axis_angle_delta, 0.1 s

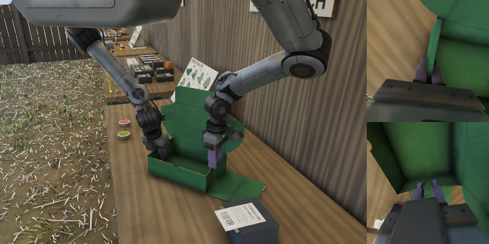R 340 -119 79, -2 0 -100, 100 -7 -2, 26. L 351 111 36, 35 -1 -94, -5 -100 -1, 13. Base. Camera -461 -436 611, 80 44 -40, 48 -88 -2

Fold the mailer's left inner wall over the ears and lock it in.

right position: -0.3 -0.1 -0.8; rotation: -0.57 0.80 0.21 0.2; gripper: 2.8
left position: 0.5 0.0 -0.8; rotation: -0.16 -0.99 0.00 6.4; gripper: 1.0
